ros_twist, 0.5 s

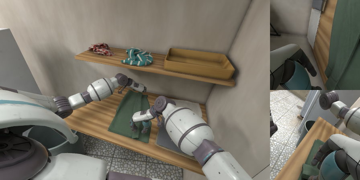R 547 -164 859, -1 2 -100, -21 98 2, 29, tips 21 33 153, 30 82 155, 6 83 154. L 933 33 854, 71 12 -69, -19 98 -3, 16, tips 21 -32 153, 23 -84 155, 9 -54 93. Base. Camera 99 -389 1504, 71 42 -57, 52 -85 2

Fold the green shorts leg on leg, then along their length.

right_twist: {linear: {x: 0.002, y: -0.012, z: 0.005}, angular: {x: 0.00, y: 0.00, z: 0.00}}
right_gripper: {position: 0.051}
right_thumb: {thumb_x: 0.002, thumb_y: -0.021, thumb_z: 0.000}
right_index: {index_x: 0.000, index_y: 0.019, index_z: 0.000}
right_middle: {middle_x: 0.000, middle_y: 0.019, middle_z: 0.000}
left_twist: {linear: {x: 0.002, y: -0.012, z: 0.003}, angular: {x: 0.00, y: 0.00, z: 0.00}}
left_gripper: {position: 0.032}
left_thumb: {thumb_x: 0.000, thumb_y: 0.021, thumb_z: 0.001}
left_index: {index_x: -0.002, index_y: -0.016, index_z: 0.000}
left_middle: {middle_x: 0.000, middle_y: 0.000, middle_z: 0.000}
cmd_vel: {linear: {x: 0.000, y: 0.000}, angular: {z: 0.000}}
